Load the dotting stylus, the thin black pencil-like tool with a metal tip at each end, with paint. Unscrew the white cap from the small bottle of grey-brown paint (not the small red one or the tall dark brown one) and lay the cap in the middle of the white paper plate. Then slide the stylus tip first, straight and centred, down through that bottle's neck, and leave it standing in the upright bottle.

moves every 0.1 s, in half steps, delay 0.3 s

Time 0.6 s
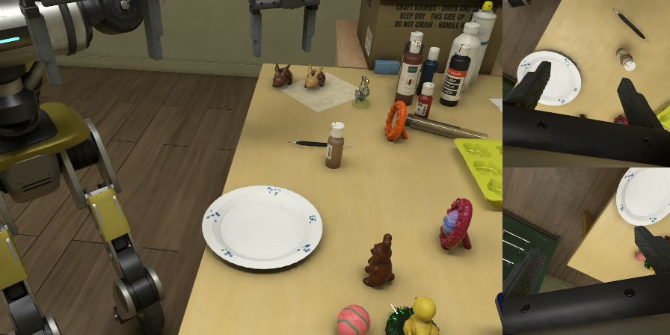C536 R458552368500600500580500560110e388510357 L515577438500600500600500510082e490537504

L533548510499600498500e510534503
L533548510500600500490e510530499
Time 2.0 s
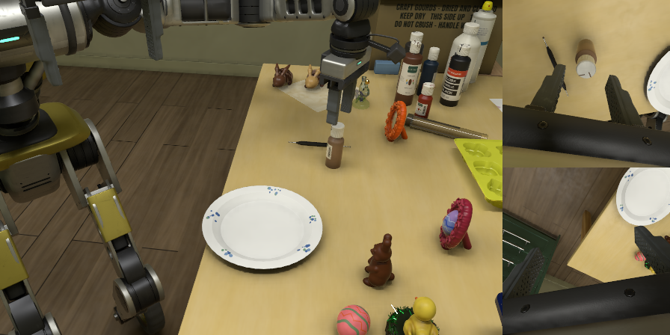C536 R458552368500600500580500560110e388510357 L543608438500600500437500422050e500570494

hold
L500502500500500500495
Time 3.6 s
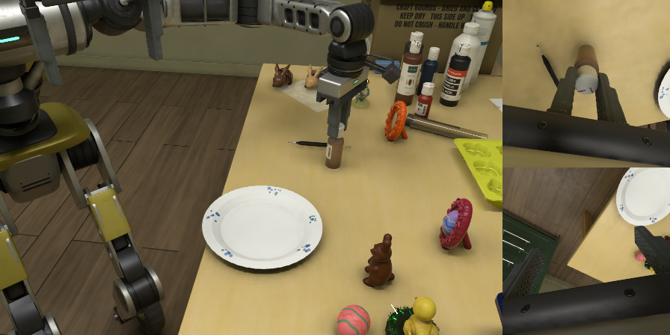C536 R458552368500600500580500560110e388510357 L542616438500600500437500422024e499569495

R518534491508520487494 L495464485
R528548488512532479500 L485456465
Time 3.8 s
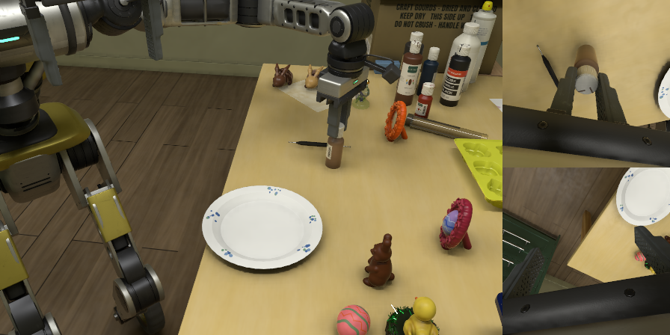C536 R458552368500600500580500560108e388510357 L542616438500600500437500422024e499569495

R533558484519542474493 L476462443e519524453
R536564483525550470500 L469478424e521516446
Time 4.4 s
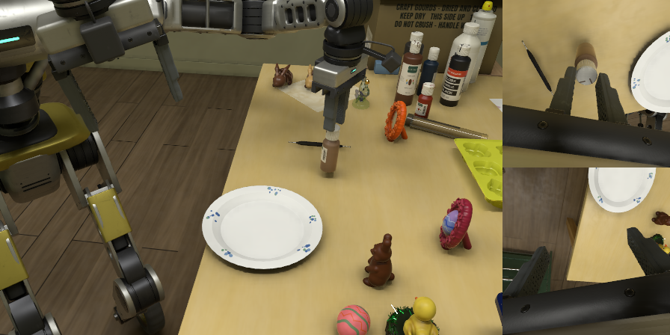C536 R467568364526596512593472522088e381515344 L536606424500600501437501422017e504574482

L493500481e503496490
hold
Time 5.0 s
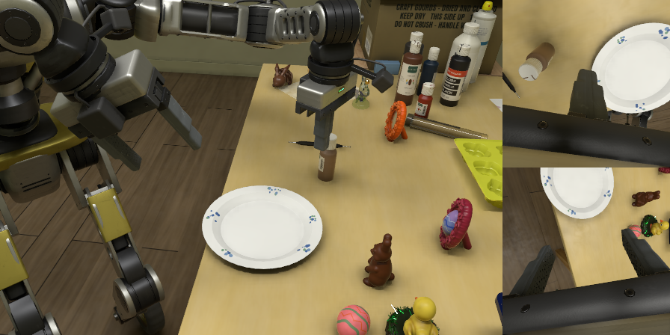C536 R473577362546586521589456487082e377520338 L530606409500600500437500422000e507574474

L523506560500500500532
L528510573
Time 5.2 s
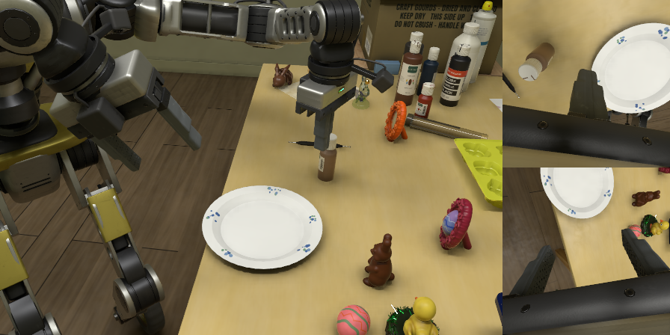C536 R473577362546586521589456487082e377520338 L530606411500600500437500422018e507573475

L525508563
L516504545
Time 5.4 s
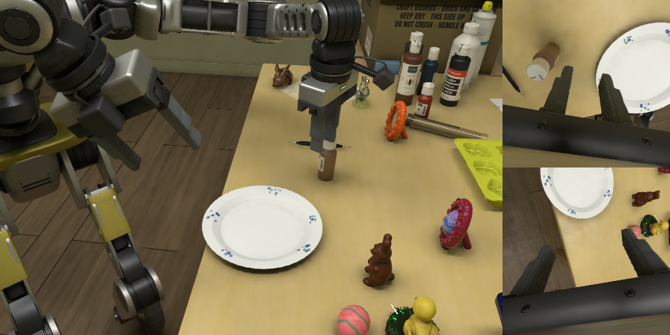C536 R473577362546586521589456487082e377520338 L533607417500600500437500422050e506570481

L509502525
L503502508
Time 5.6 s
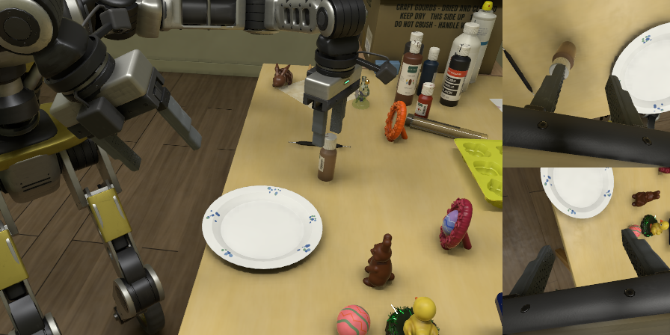C536 R473577362546586521589456487082e377520338 L536608424500600500437500422050e504568487

hold
hold
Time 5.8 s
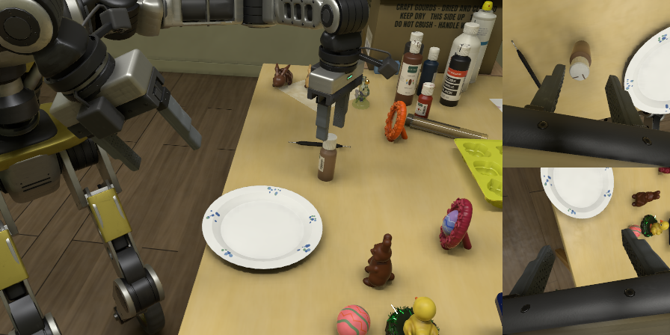C536 R473577362546586521589456487082e377520338 L537608427500600500437500422050e503567489

L500514500500500500494
L500528500500500500492
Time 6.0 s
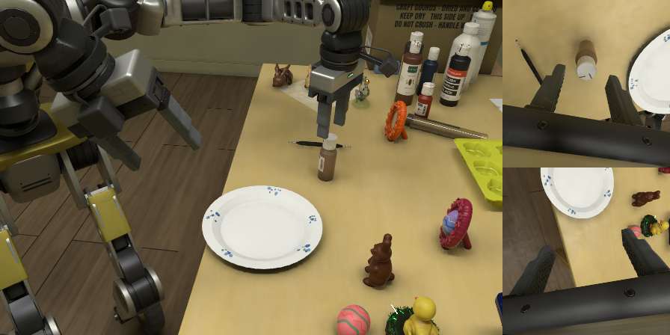C536 R473577362546586521589456487082e377520338 L537608427500600500437500422050e503567489

L500534500
L500532500
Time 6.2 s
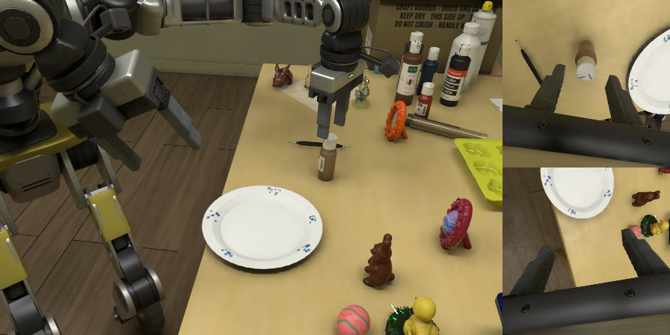C536 R473577362546586521589456487082e377520338 L537608427500600500437500422050e503567490

L500520500
hold
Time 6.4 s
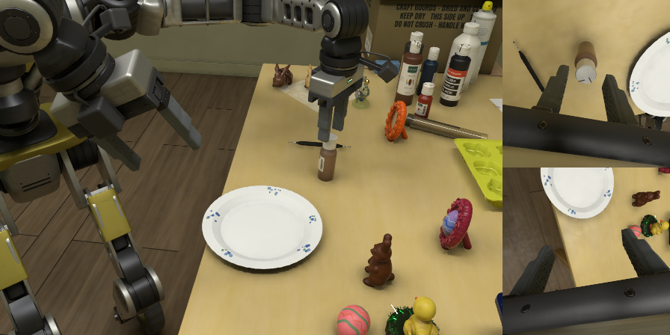C536 R473577362546586521589456487082e377520338 L537613427500600500437500422042e503567490

hold
hold
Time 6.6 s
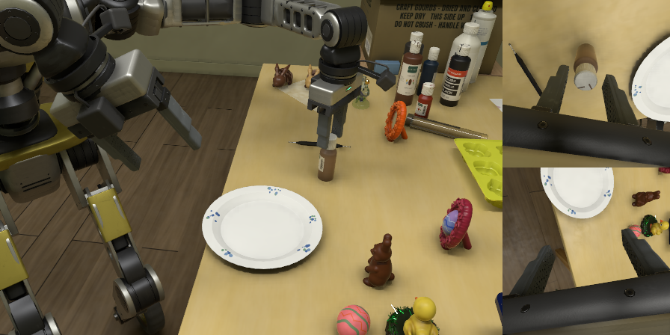C536 R473577362546586521589456487082e377520338 L537616427500600500437500422042e502568490

R500500500500500500483 L500498500500500500460
L500500500500500500460
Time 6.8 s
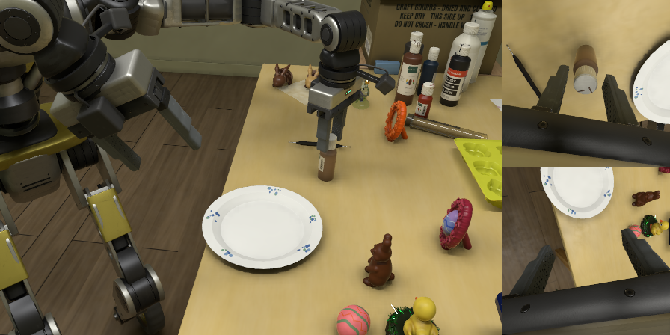C536 R473577362546586521589456487082e377520338 L537616427500600500437500422042e502568490

L500500500500500500460
L500500500500500500490
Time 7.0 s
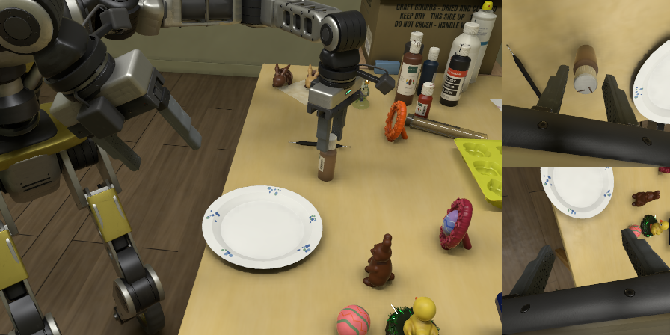C536 R473577362546586521589456487065e377520338 L537615427500600500437500422042e502567490

R502504499502502499500 L500492500500500500490
R506510498506506498500 L499478498500500500490
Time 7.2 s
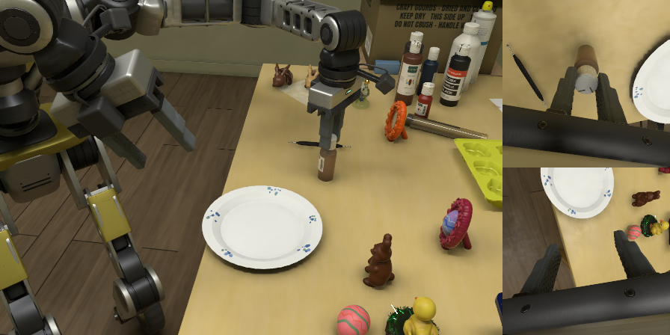C536 R473577362546586521589456487065e377520338 L537615427500600500437500422024e502567490

R511520494511512494500 L495466487
R516528492516516490500 L486458467
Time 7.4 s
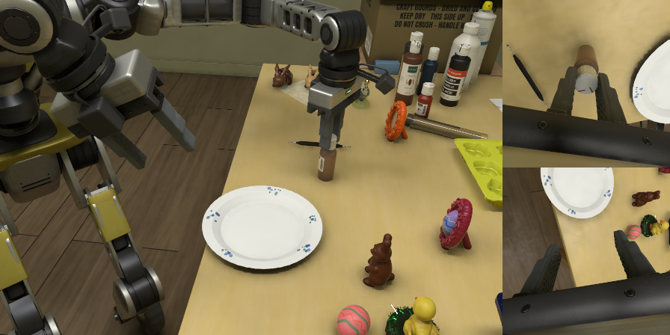C536 R473578362546586522589456486065e377520338 L537615427500600500437500422024e502567490

R520534491523522488500 L477462442
R524540489530528487500 L469476424
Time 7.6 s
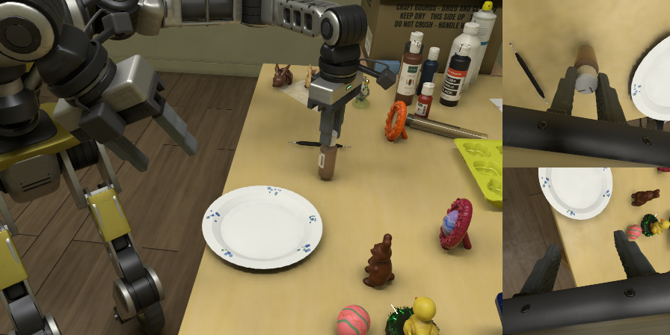C536 R474580361549584523587455480065e377522337 L537611426500600500437500422024e503567489

R526542489535530485500 L466490415
R526538491539530484500 L465498413e515512429
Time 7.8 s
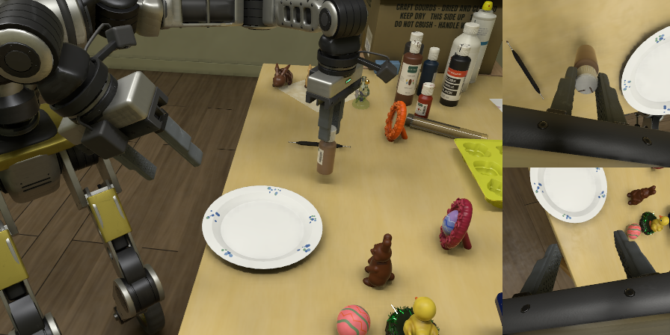C536 R477585360556578526581453466065e377525335 L533606418500600500437500422024e505569484

R526538491541528483500 L462500411e513496430
R526536491541528485500 L462500411e511488428
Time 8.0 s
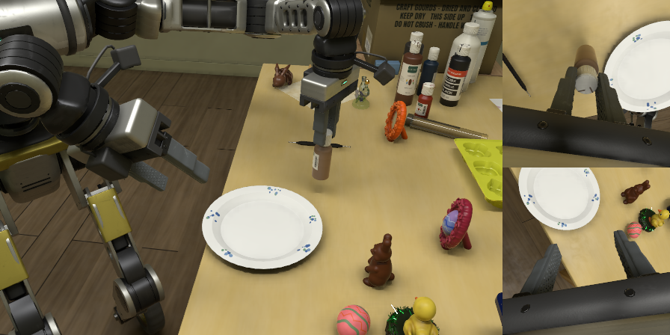C536 R479588359562573529576454454065e376529332 L530605411500600500437500422024e507572476

R526536491544526487500 L464500411e506494426
R527534493544522487500 L465500413e502488423
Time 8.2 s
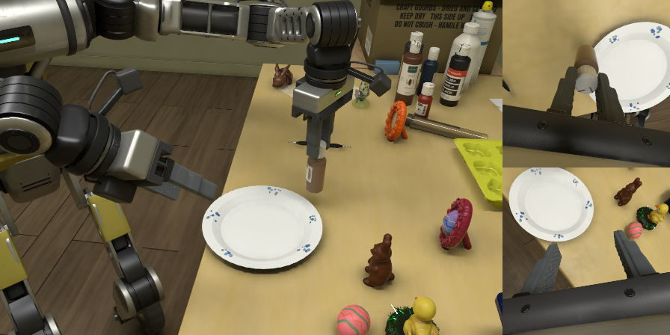C536 R483594358571562533565459436065e376536329 L525605399500600501437501422024e508572468

R530536494544520487500 L464500411e497488420
R533538497547518488500 L462498411e491494420
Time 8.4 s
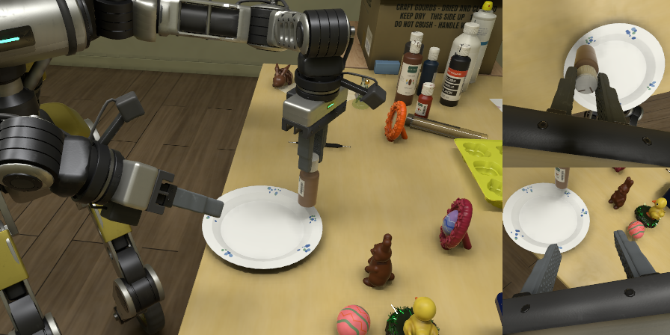C536 R485596357576555535558466426065e376544326 L522605391500600500437501422024e509571459

R535540498545516488500 L464500417
R538540499541512490500 L469500424
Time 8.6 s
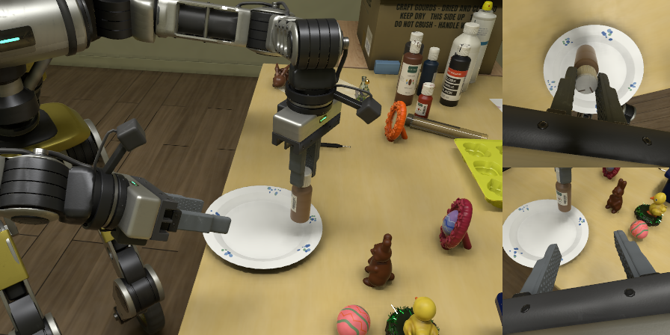C536 R490601356583542538549480415065e375556324 L517605379500600501437501422024e508569450

R537536504529508492500 L476500438
R535530509 L482500455
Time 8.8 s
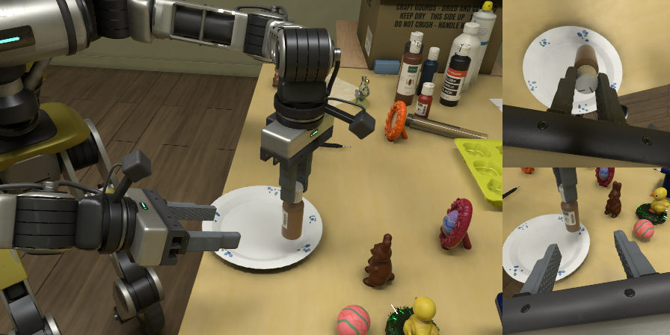C536 R493605356586534539544490411065e376570325 L513605372500600501437501422024e507569441

R529520511502502499500 L489500474
R520512510
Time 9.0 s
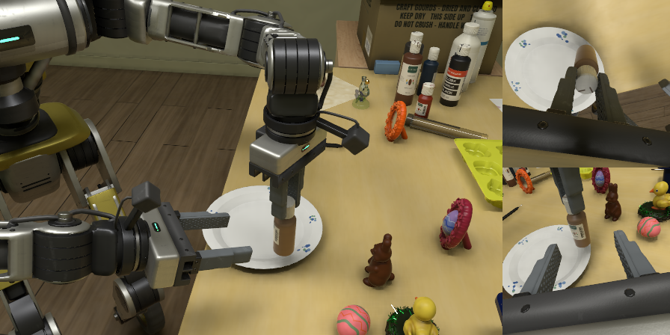C536 R497609356588526540541499409065e378582328 L511606365500600501437501422024e505569434

R513506506 L499498498
hold
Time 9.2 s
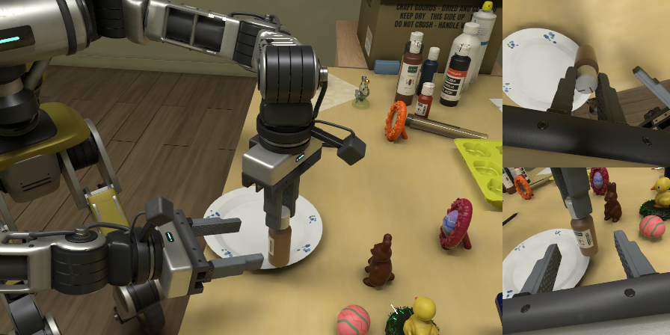C536 R501612357588526539541500409065e381584331 L509606361500600500437500422024e504569431

hold
hold
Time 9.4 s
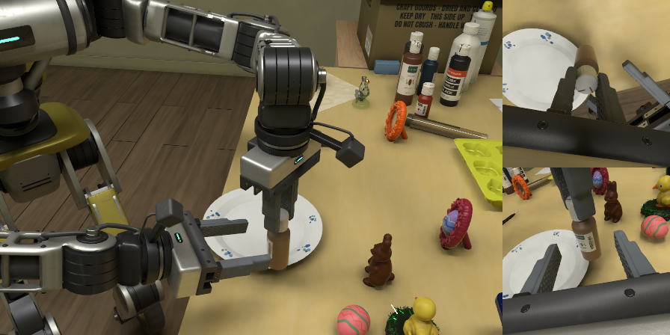C536 R502612358588526539541500409065e382585332 L509606361500600500437500422024e504569431

R513504506500500500495
R526508512500500500487
R536510517
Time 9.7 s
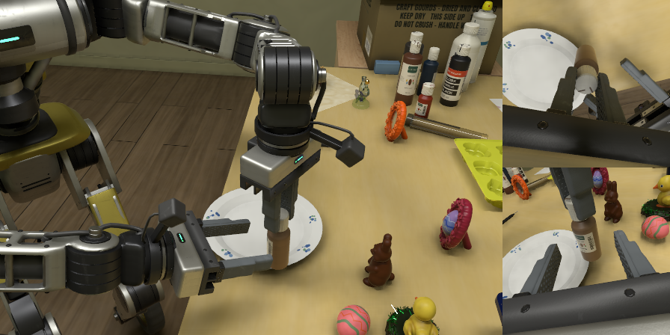C536 R502612358588526539541500409065e383585332 L509605361500600500437500422024e504569431

R540512518
R534510518
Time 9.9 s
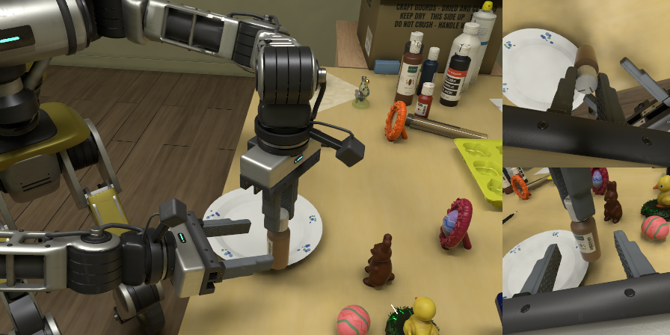C536 R504613359588526539541500409052e385586335 L509605361500600500437500422024e504569431

R524506513
R512504504
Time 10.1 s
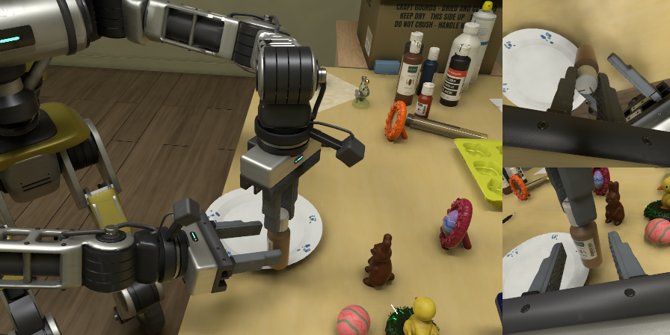C536 R508614361588526539541500409052e390587338 L509605361500600500437500422024e504569431

hold
hold
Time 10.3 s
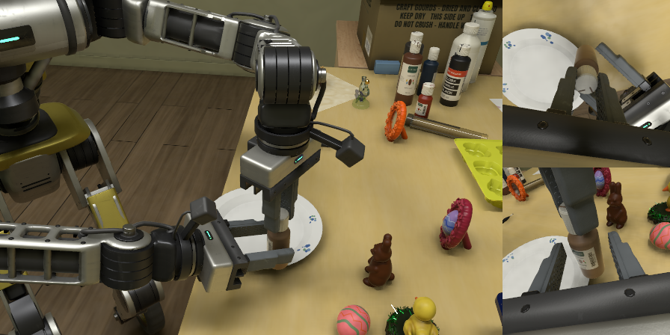C536 R512615363588526540541500409052e393588341 L509605361500600500437500422024e504569431

R500498500500500500460
R500500500500500500460
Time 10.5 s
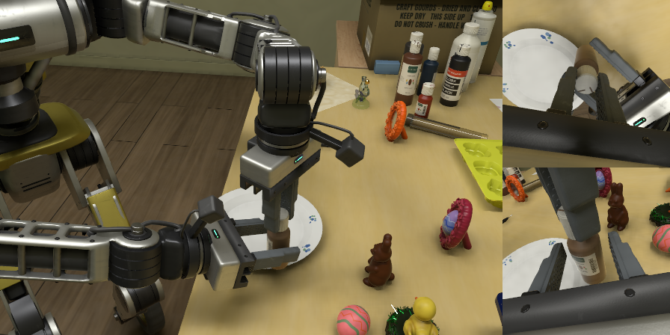C536 R513616363588526539541500409052e393588342 L509605361500600500437500422024e504569431

R500500500500500500460
R500500500500500500490
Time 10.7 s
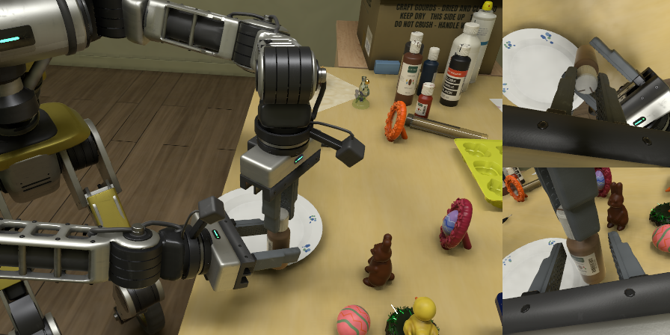C536 R512616363588526539541500409052e393588342 L509605361500600500437500422024e504569431

R500500500500500500490
R500500500500500500490
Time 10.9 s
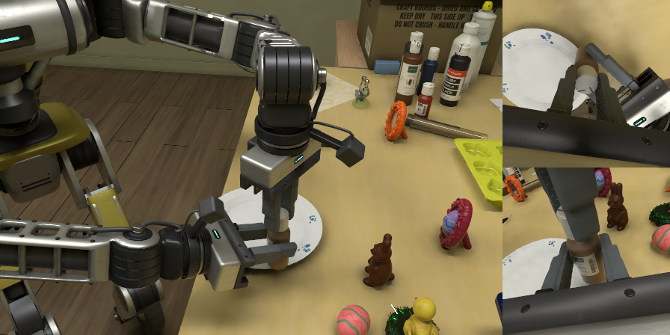C536 R513615363588526539541500409032e393588342 L509605361500600500437500422024e504569431

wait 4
L500500500500454500500
L500500500500408500500e500500500
R500500500 L500498500500390500500e503488501
L500498500500390500500
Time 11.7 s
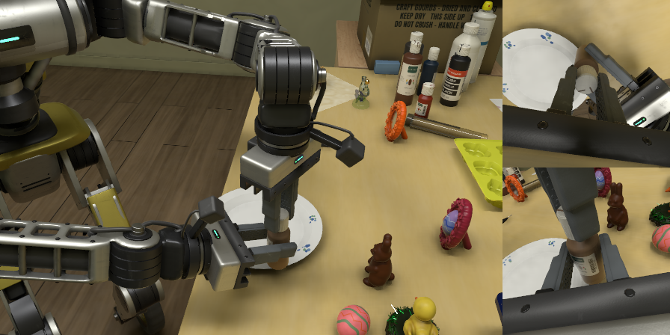C536 R512615363588526540541500409032e393588342 L509605361500600500448500415024e503569431

L500498500500390500500
L500500500500392500500
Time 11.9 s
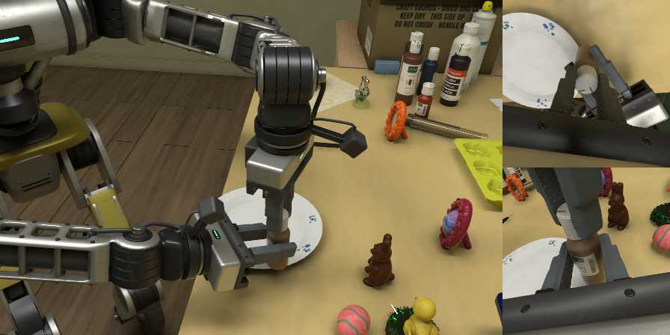C536 R512616363588526540541500409032e393588342 L509606361500600500476500403024e504568431

L500500500501392502500e499500498
L500498500501392502500
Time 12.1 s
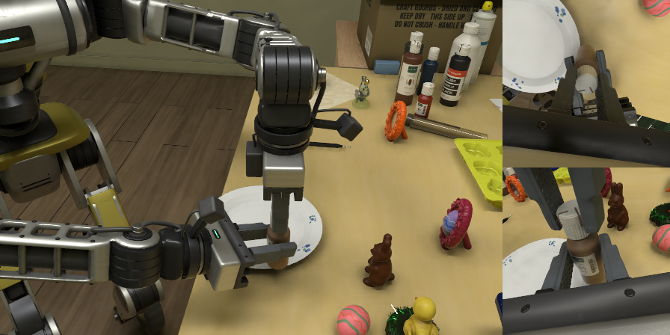C536 R512615363588526539541500409032e393588341 L509605361500600500518500402024e504568431

L500498500500392500500e501494504
L500500500501392502500e502490506
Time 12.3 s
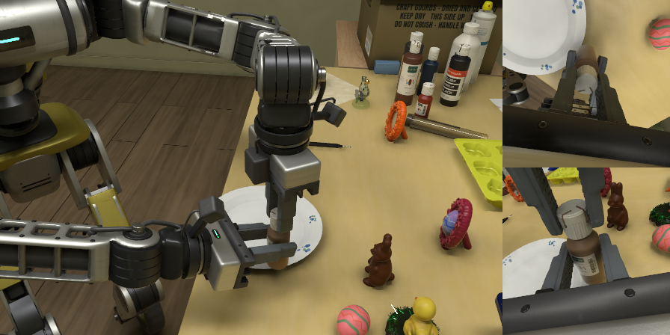C536 R512616363588526539541500409032e393588341 L509605361500600500565500424024e503569431

L500498500501392502500
L500498500500390500500
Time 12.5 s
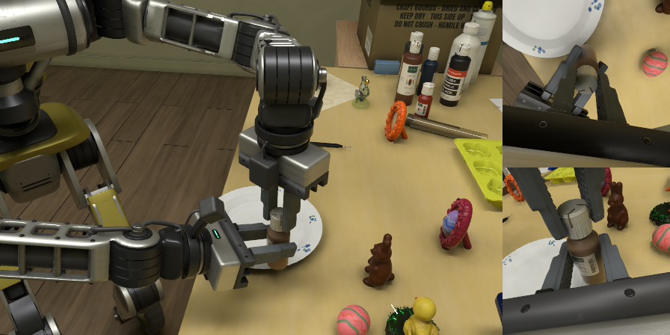C536 R512616363588526539541500409032e393588341 L509605361500600500585500447024e504568431

L498500501499390503500
L498500501499392503500
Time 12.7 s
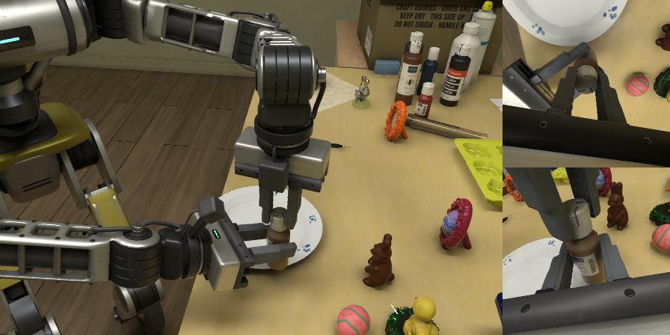C536 R512616363588527539541500409032e393587341 L509605361500600501599500486024e504568431

L499498498499392503500e503490501
L499498498499392503500
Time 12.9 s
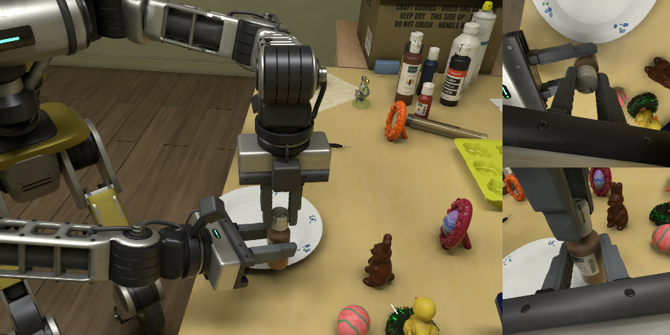C536 R512616363588527539541500409032e393587341 L509605361500600500593500537024e503569431

L500498500501392502500e501496502
L500498500499392503500
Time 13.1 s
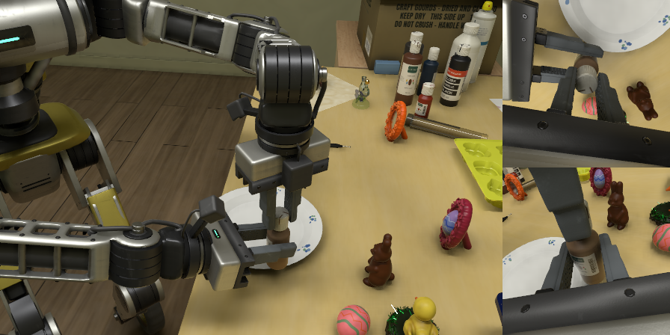C536 R512616363588527539541500409032e393587341 L509605361500600500570500571024e504568431

L498498501498390501500
L498498501498390501500
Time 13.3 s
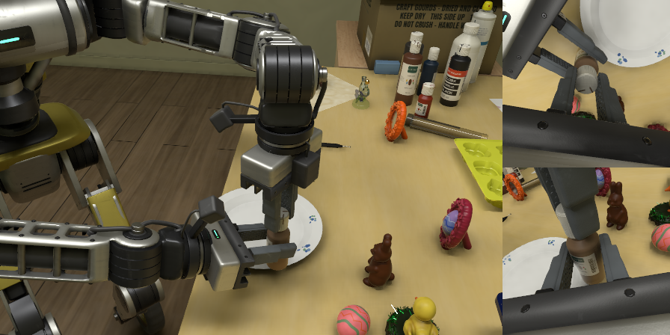C536 R512616363588527539541500409032e393587341 L509605361500600501536500593024e504568431

L499500498499392503500e503490501
L499500498499392503500
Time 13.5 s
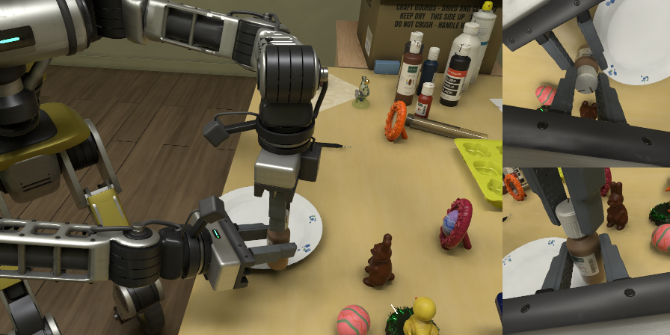C536 R512616363588527539541500409032e393587341 L509605361500600500505500600024e504569431

L500498500500392500500e501496504
L500498500500400500500
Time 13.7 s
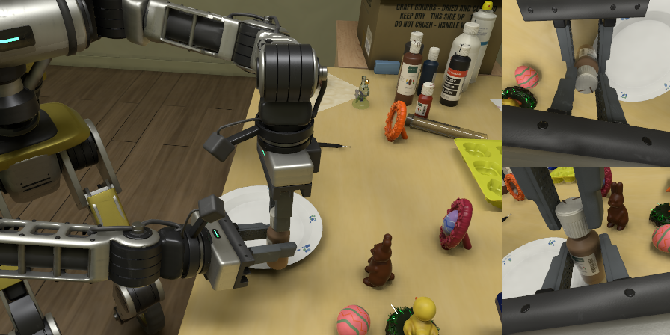C536 R512616363588526539541499409032e393588341 L509605361500600500464500593024e504568431

L500494500498436501500
L500494500
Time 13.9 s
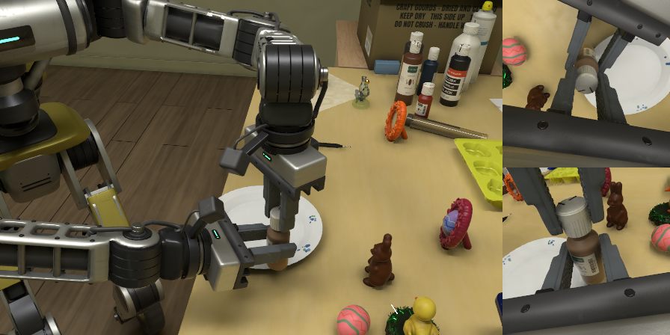C536 R512616363588526539541500409032e393588341 L509605361500600500429500571024e504568431

L500496500
L500498500502500499500
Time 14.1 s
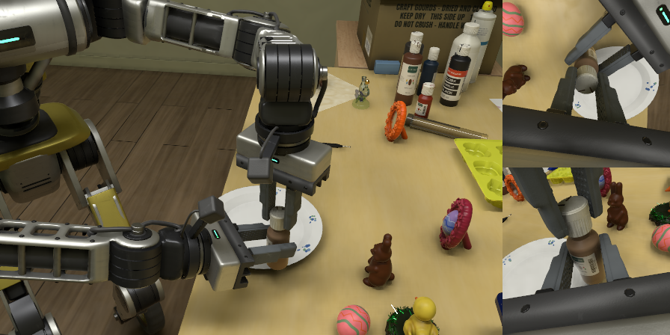C536 R512616363588526539541500409032e393588342 L509604361499600500410500543024e504568431

hold
hold
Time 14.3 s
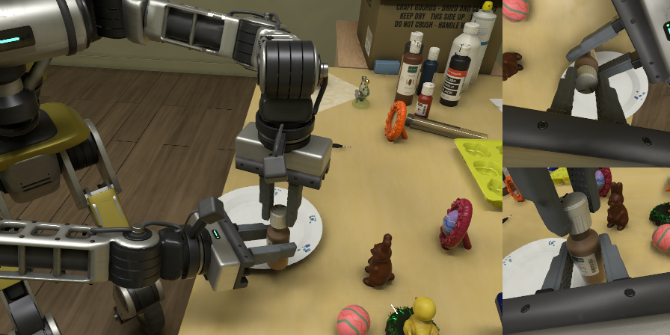C536 R512616363588526539541500409032e393588342 L509604361499600499408500539024e504568431

L500490500
L499478503
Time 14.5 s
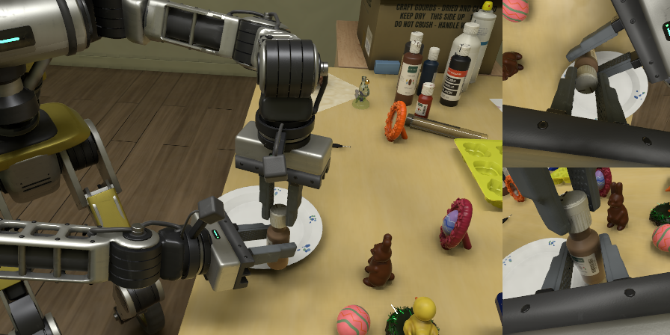C536 R512616363588526539541500409032e393588342 L509604361500600500408500539024e504568431

L498460511500504500500e505474509
L496450525500510500500e511462524
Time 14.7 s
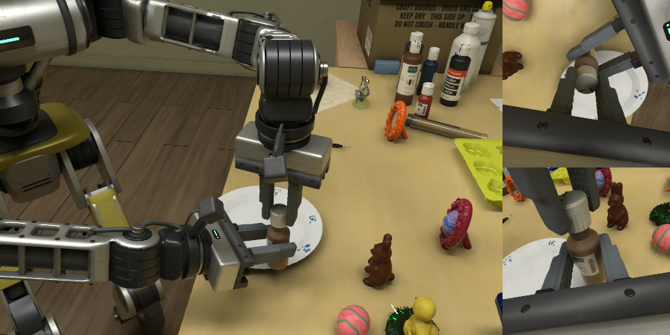C536 R512616363588526539541500409032e393588342 L509603361500600500408500539024e504567431

Re500498500 L490470550500520500500e519464553
L487500570500530500500e522486575
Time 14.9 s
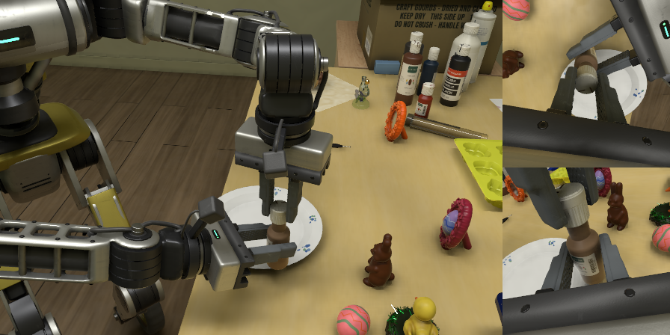C536 R512616363588526539541500409032e393588341 L509599362500600500408500540024e504565431

L487526572501536502500e517508572
L489544559501536502500
